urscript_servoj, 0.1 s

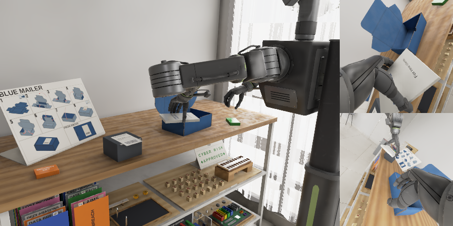R joints 57 68 -76 121 98 -32 -33, 429 -129 143, 10 29 -95, 33 90 30, 34, tips 12 16 104, 17 63 106, 3 63 105, -10 63 102, -23 65 92. L joints 71 73 -88 136 41 -60 48, 433 220 143, 7 12 -99, -91 41 -2, 81, tips 12 19 99, 17 -96 101, 4 -95 102, -10 -94 101, -24 -88 86. Torso joints 740. Base. Camera -423 985 487, 74 -61 -27, -63 -77 2
servoj([1.0011, 1.1823, -1.3204, 2.1153, 1.7091, -0.5550, -0.5776]) # right
rq_move(146) # right
set_thumb([0.012, 0.016, 0.104]) # right
set_index([0.017, 0.063, 0.106]) # right
set_middle([0.003, 0.063, 0.105]) # right
set_ring([-0.010, 0.063, 0.102]) # right
set_little([-0.023, 0.065, 0.092]) # right
servoj([1.2350, 1.2755, -1.5316, 2.3701, 0.7128, -1.0476, 0.8336]) # left
rq_move(0) # left
set_thumb([0.012, 0.019, 0.099]) # left
set_index([0.017, -0.096, 0.101]) # left
set_middle([0.004, -0.095, 0.102]) # left
set_ring([-0.010, -0.094, 0.101]) # left
set_little([-0.024, -0.088, 0.086]) # left
set_torso([0.740])
set_base([0.000, 0.000, 0.0000])

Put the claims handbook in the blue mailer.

servoj([1.0006, 1.1813, -1.3197, 2.1120, 1.7138, -0.5561, -0.5821]) # right
rq_move(148) # right
set_thumb([0.013, 0.016, 0.104]) # right
set_index([0.017, 0.062, 0.106]) # right
servoj([1.2867, 1.0727, -1.4829, 2.2914, 0.7402, -1.2409, 0.9613]) # left
set_thumb([0.009, 0.008, 0.102]) # left
set_index([0.018, -0.087, 0.104]) # left
set_middle([0.005, -0.092, 0.103]) # left
set_ring([-0.009, -0.083, 0.104]) # left
set_base([0.000, 0.000, -0.0003])
